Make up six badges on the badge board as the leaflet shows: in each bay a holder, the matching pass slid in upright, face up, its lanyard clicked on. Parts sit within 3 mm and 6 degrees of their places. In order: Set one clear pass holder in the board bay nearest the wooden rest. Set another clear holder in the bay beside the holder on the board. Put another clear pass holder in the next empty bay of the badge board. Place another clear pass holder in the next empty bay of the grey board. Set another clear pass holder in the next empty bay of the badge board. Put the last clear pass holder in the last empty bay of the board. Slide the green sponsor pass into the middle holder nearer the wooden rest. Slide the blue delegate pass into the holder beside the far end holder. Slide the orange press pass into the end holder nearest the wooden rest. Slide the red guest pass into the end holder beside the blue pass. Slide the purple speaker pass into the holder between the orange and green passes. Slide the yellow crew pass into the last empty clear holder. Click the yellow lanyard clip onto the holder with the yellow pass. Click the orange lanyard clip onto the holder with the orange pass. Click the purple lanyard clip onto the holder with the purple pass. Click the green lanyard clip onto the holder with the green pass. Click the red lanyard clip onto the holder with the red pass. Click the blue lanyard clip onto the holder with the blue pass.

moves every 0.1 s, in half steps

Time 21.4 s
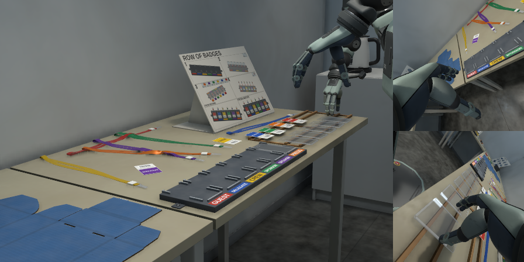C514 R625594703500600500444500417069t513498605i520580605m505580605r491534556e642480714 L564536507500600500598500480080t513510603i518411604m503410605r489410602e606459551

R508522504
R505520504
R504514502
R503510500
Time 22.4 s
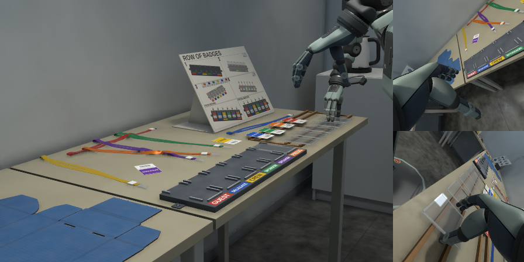C514 R626599704499600500443500418069t513498605i520580605m505580605r491534556e642485717 L564536507499600500598500480080t513510603i518411604m503410605r489410602e606459551

Rt500507500i500493500m500493500
Rt500510500i500490500m500490500
Rt500511500i500489500m500489500
Rt500506500i500497500m500497500
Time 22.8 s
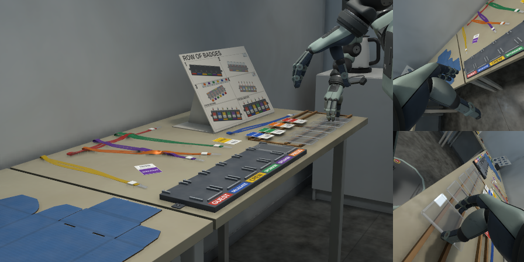C514 R626599704499600500443500418053t513505605i520571605m505572605r491534556e642485717 L564536507499600500598500480080t513510603i518411604m503410605r489410602e606459551

Rt500506500r500500499
Rt500509500i500496500m500495499r500500498
Rt500510499i500495500
Rt501510499i500494500m500493499r500500498
Rt501511499i500495500m500493499r500500498
Rt501512499i500494500m500492499
R503494500t501514499r500500498
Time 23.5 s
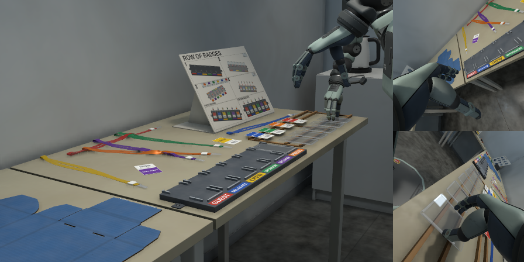C514 R626598704499600500443500418048t513509604i520569605m505571605r491534552e642484717 L564536507500600500598500480080t513510603i518411604m503410605r489410602e606459551

R503482500t501515499m500491499
R494466489t501516498i499493499r500501498
R480454470t501517498m500490498r500501498
R463452450t501519497i499492499
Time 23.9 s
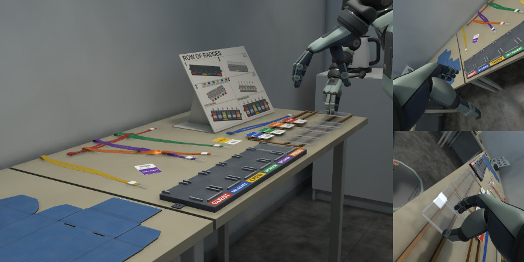C514 R623591701499600500443500418048t512509605i520569605m505571605r491535550e641479712 L564536508499600499598500480080t513510603i518411604m503410605r489410602e606459551

R450462435t501517498i499493499r500501498
R438474429t501515498m500491498r500501498
R428484429t502514498i499494499
R425492429501500502500t502514499m500492499r500500498
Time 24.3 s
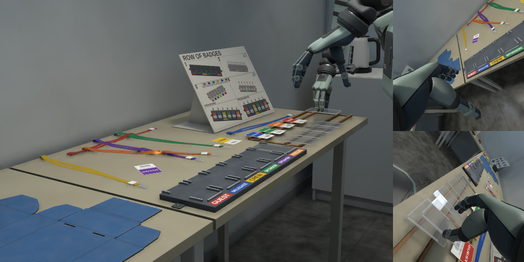C514 R609586686500600501443500418048t512508604i520568605m505570605r491536548e635473703 L564536507499600500598500480080t513510603i518411604m503410605r489410602e606459551

R425496426t502513499i500495500r500500499
R429498418
R436498410i500498500
R445498406500500503500
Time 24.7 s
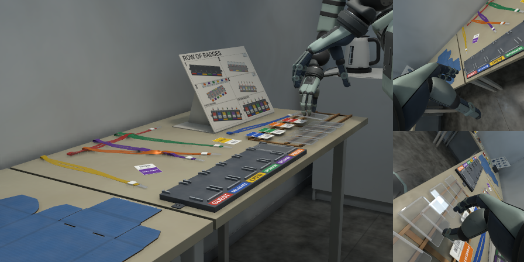C514 R594586668499600501443501418045t513510605i519563605m506572606r491536547e624472694 L564536507500600500598500480080t513510603i518411604m503410605r489410602e606459551

R456498403t501511499m500492498
R460498405
R458500409501500502500i500501500
R450500412
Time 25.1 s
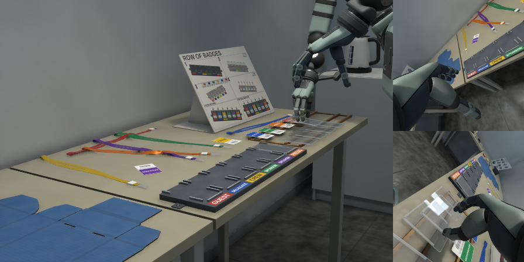C514 R585586648499600502443501417045t513511605i519564605m506573606r491536547e614473680 L564536507499600500598500480080t513510603i518411604m503410605r489410602e606459551

R444498414
R440498415500500503500
R440500415
R440500420500500503500
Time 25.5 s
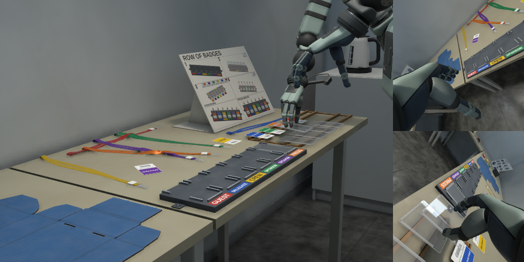C514 R572586629498600502444500417045t513511605i519564605m506573606r491536547e608474664 L564536507500600500598500480080t513510603i518411604m503410605r489410602e606459551

R439498418
R441498417e481522457
R441498417501500502500e478528477
R439500418e472536486
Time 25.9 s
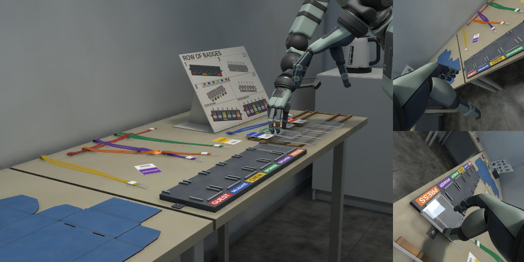C514 R559586611497600502444501417045t513511605i519564605m506573606r491536547e604479654 L564536507499600500598500480080t513510603i518411604m503410605r489410602e606459551

R439502418500500503500e467544489
R442508418e464554489
R443514420e464564485
R454522435501500502500e466566485
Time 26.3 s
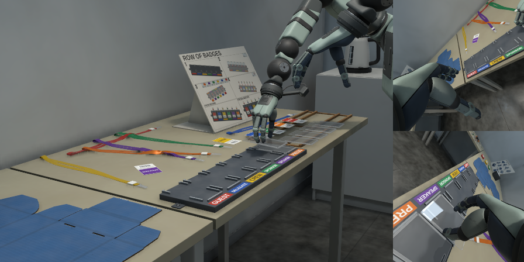C514 R546589594497600502444500417045t513511605i519564605m506573606r491536547e597490651 L564536507500600500598500480080t513510603i518411604m503410605r489410602e606459551

R468530454e470564490
R482528476e480548493
R494514492e490524497
hold
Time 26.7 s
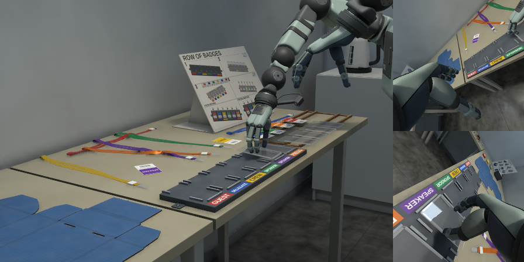C514 R542593589497600503444500417045t513511605i519564605m506573606r491536547e593499650 L564536507500600500598500480080t513510603i518411604m503410605r489410602e606459551

hold
hold
hold
hold
R504498505
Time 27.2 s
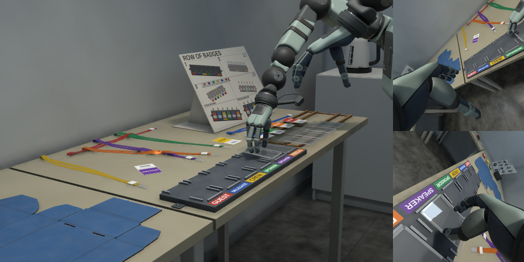C514 R542593589496600503444500417045t513511605i519564605m506573606r491536547e593499650 L564536507500600500598500480080t513510603i518411604m503410605r489410602e606459551

R504498505
hold
hold
R502500506491500502500
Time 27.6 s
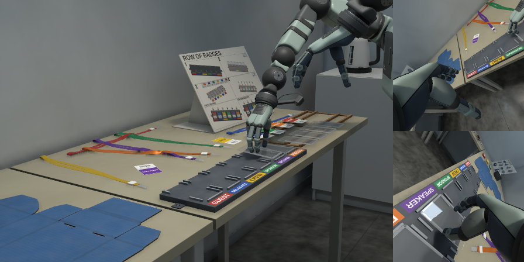C514 R542593590496600502444500417045t513511605i519564605m506573606r491536547e593499650 L564536507500600500598500480080t513510603i518411604m503410605r489410602e606459551

R502504509482500503500
R502506509
R502508503494498502500
R504504499498498501500
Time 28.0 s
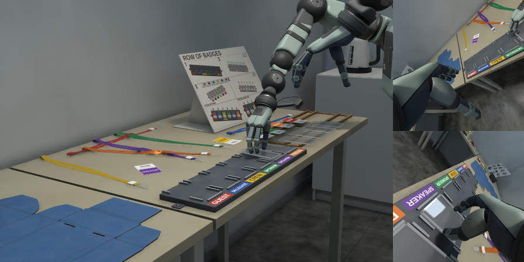C514 R542595591495600494444492417045t513511605i519564605m506573606r491536547e591501655 L564536507500600500598500480080t513510603i518411604m503410605r489410602e606459551

R506502501502500499500
R506502501506500495500
R503504498510500493500
R503502498
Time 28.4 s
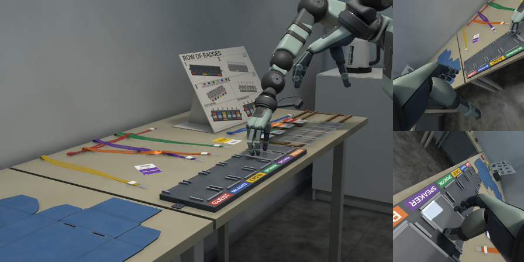C514 R543596590498600499444498417045t513511605i519564605m506573606r491536547e592501652 L564536507500600500598500480080t513510603i518411604m503410605r489410602e606459551

R503498498
hold
R503498500501500502500
hold
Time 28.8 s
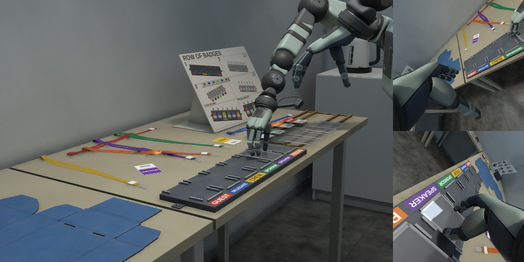C514 R543596590498600500444499417045t513511605i519564605m506573606r491536547e592501652 L564536507500600500598500480080t513510603i518411604m503410605r489410602e606459551

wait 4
R504498499
hold
hold
Rt501509499
Rt500504500i500504501m500495499r500499502
Rt500495500i500511501m500502500r500498505
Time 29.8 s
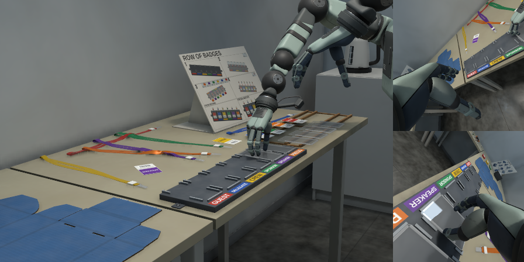C514 R543596590498600500444499417046t512510605i519566605m505572606r491535548e592501651 L564536507500600500598500480080t513510603i518411604m503410605r489410602e606459551

Rt500489500i501514500m500507500r500499506
Rt501488500i501512500m500508500r500500505
Rr500500504
Rr500499503
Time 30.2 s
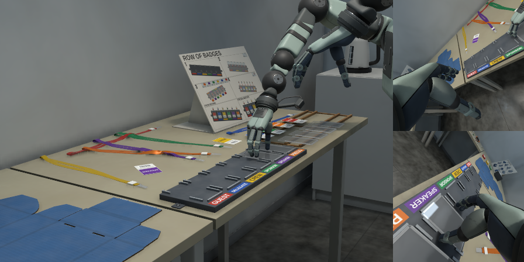C514 R543596589498600500444499417068t513499605i520580606m505580606r491534554e592501651 L564536507500600500598500480080t513510603i518411604m503410605r489410602e606459551

Rt500499500
hold
hold
R514482519
R527466537
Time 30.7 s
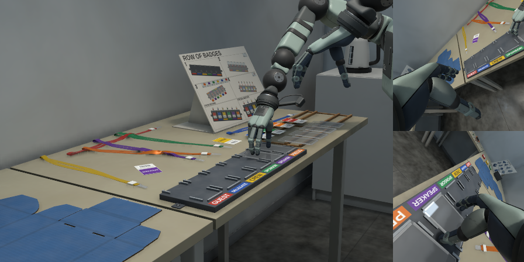C514 R545594592498600500444499417069t513498605i520580606m505580605r491534556e592499652 L564536507500600500598500480080t513510603i518411604m503410605r489410602e606459551

R542462556
R555470571
R561482579499498498500
R562490584
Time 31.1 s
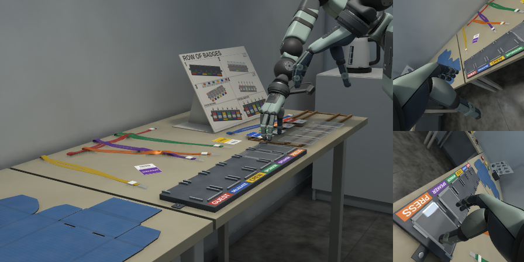C514 R556589607498600499444498417069t513498605i520580606m505580605r491534556e597489664 L564536507499600500598500480080t513510603i518411604m503410605r489410602e606459551

R562494584
R563496582502498499500
R565498584
R565498584e537490577
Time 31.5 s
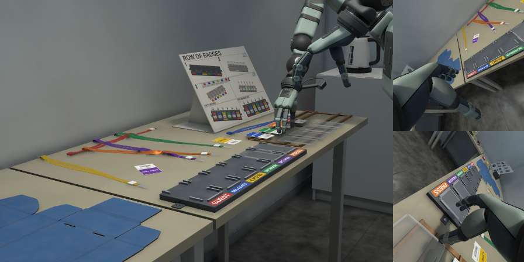C514 R569588625498600500445499416069t513498605i520580606m505580605r491534556e604483678 L564536507500600500598500480080t513510603i518411604m503410605r489410602e606459551

R563500585499498498500e542494581
R563500585e547496577
R563500585e555494574
R562498584502498499500e561496572
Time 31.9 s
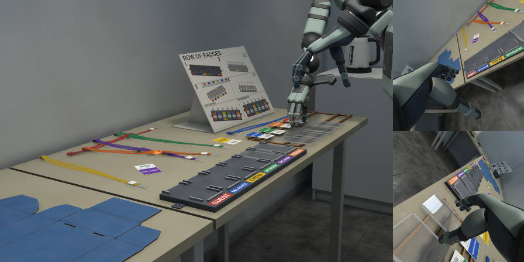C514 R582588643499600500446499416069t513498605i520580606m505580605r491534556e614482695 L564536507500600500598500480080t513510603i518411604m503410605r489410602e606459551

R559498583
R556498586
R551500589
R548500591499498498500
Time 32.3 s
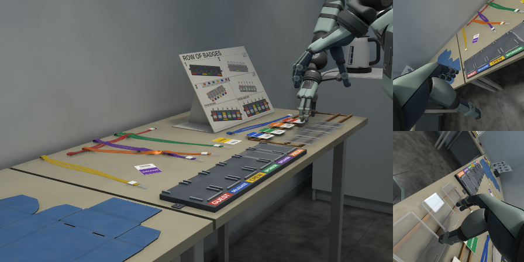C514 R593588661499600500447499415069t513498605i520580606m505580605r491534556e630482710 L564536507500600500598500480080t513510603i518411604m503410605r489410602e606459551

R552502591
R558502589502498499500
R565506581
R568510572e543484498
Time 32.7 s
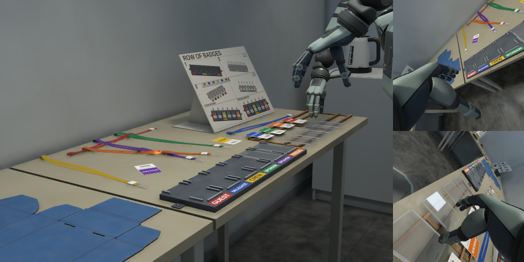C514 R605589679499600500448499415069t513498605i520580606m505580605r491534556e649482717 L564536507499600500598500480080t513510603i518411604m503410605r489410602e606459551

R561516552e506484488
R547520533e486492491
R525514514e488502497
R511506504e494502499
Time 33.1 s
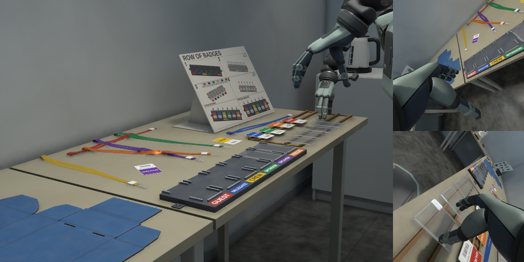C514 R613592685499600500448500415069t513498605i520580606m505580605r491534556e649480715 L564536507500600500598500480080t513510603i518411604m503410605r489410602e606459551

hold
hold
R502498499
hold
hold
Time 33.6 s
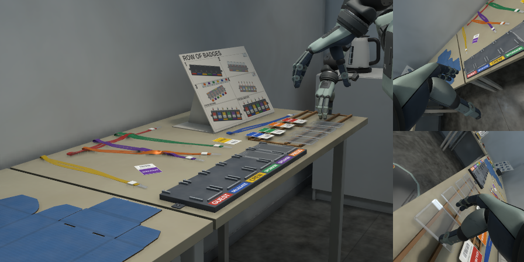C514 R613592685500600500448500415069t513498605i520580606m505580605r491534556e649480715 L564536507499600500598500480080t513510603i518411604m503410605r489410602e606459551

R499500498
hold
hold
hold
R504508502e490506503
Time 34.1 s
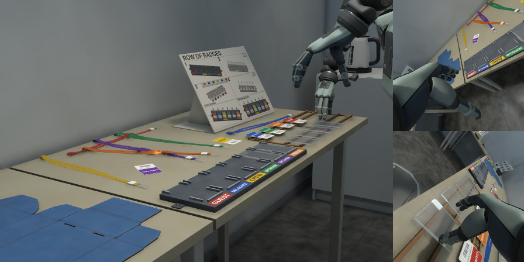C514 R613592685500600500448500415069t513498605i520580606m505580605r491534556e649480715 L564536507500600500598500480080t513510603i518411604m503410605r489410602e606459551

R505518504e479514505
R505522506499500498500e478518507
R505522506e480518507
R505518504e485516506
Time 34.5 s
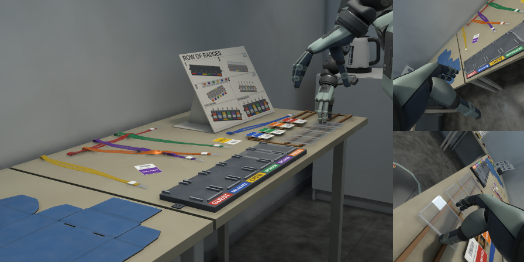C514 R614597687500600500448500415069t513498605i520580606m505580605r491534556e644483717 L564536507500600500598500480080t513510603i518411604m503410605r489410602e606459551

R503512500
R502506499
R502502499
hold
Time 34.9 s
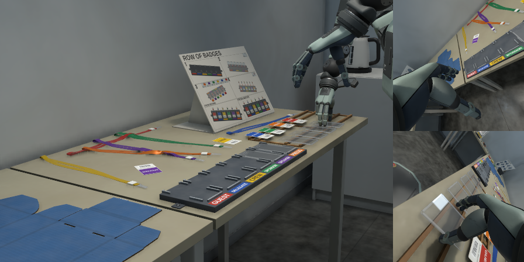C514 R614599687500600500448500415069t513498605i520580606m505580605r491534556e643485717 L564536507499600500598500480080t513510603i518411604m503410605r489410602e606459551

hold
Rt500502500i500499500m500497500
Rt500505500i500495500m500493500
Rt500508500i500492500m500490500
Rt500510500i500490500m500489500
Rt500503500i500490500m500496500
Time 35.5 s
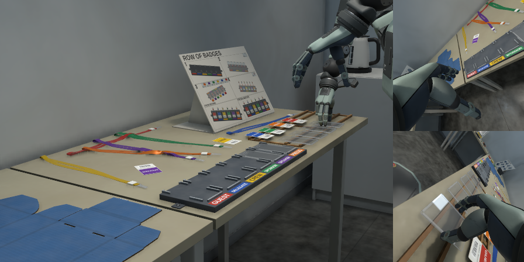C514 R614599687500600500448500415056t513504605i520573606m505573606r491534556e643485717 L564536507499600500598500480080t513510603i518411604m503410605r489410602e606459551

Rt500505500i499499500m500497499
Rt500508500i499499500m500495499r500500498
Rt500509499i499499499m500494499
Rt500509499i500497499r500500498
Rt500509499m500494499r500501498
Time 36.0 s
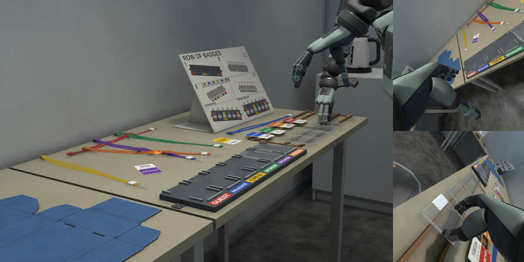C514 R614598687500600500448500415049t513508604i520569605m505571605r491534553e643485717 L564536507500600500598500480080t513510603i518411604m503410605r489410602e606459551

Rt500510499i500498500m500493499
R503494500t501511499i500497500m500492499r500501498
R503482500t501513499
R491470492t501514499i500496500m500491499r500500498
R473462477t501515499i500495500r500500498
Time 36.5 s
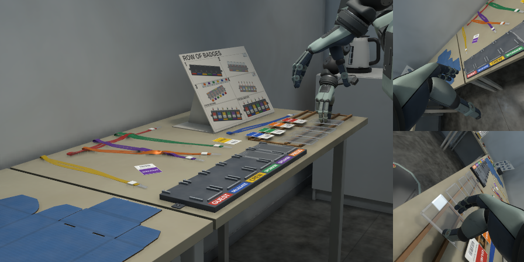C514 R613595686500600500448500415048t513509605i520569605m506571605r491535551e644481715 L564536508500600500598500480080t513510603i518411604m503410605r489410602e606459551

R453464460501500502500t501516498m499490498r500500498
R438472446501502502500t501514499r500501498
R431482434501502502500t501513499i499496500m499491498r500501498
R435490426501502502500t501512499r500501498
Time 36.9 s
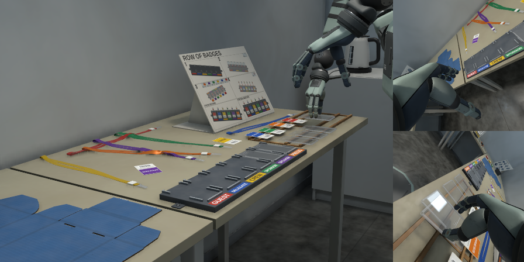C514 R601589675500600501447500415048t512509605i520569605m505571605r491535549e637478709 L564536507499600500598500480080t513510603i518411604m503410605r489410602e606459551

R443494420501502504500t501511499i500497500m500492499r500501498
R451498417501502504500
R453500420502502503500
R447502425502502503500t501510499i500498500
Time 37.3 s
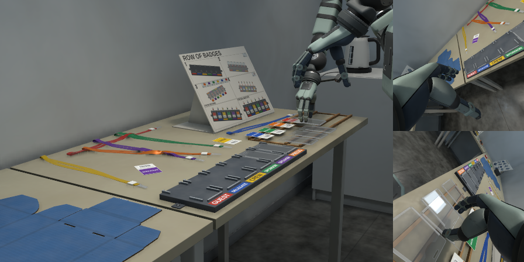C514 R589589659498600502446501416048t512509605i520569605m505571606r491536547e623478701 L564536507499600500598500480080t513510603i518411604m503410605r489410602e606459551

R448504434500502503500
R460506450500502503500
R476506471
R492502489m500493499
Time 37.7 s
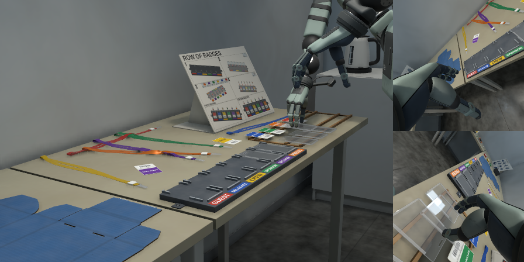C514 R580590647497600503445500417048t513509605i520569606m505571606r491536547e614480691 L564536507500600500598500480080t513510603i518411604m503410605r489410602e606459551

hold
hold
hold
hold
hold
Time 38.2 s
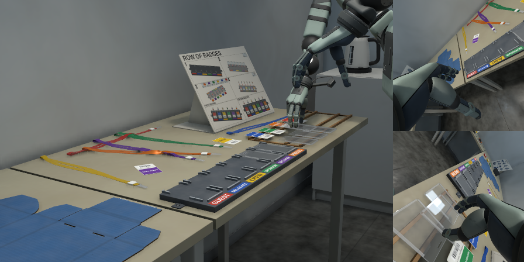C514 R580590647496600502445500417048t513509605i520569606m506571606r491536547e613480691 L564536507500600500598500480080t513510603i518411604m503410605r489410602e606459551

hold
R502500503
hold
R503500500
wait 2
B502505500
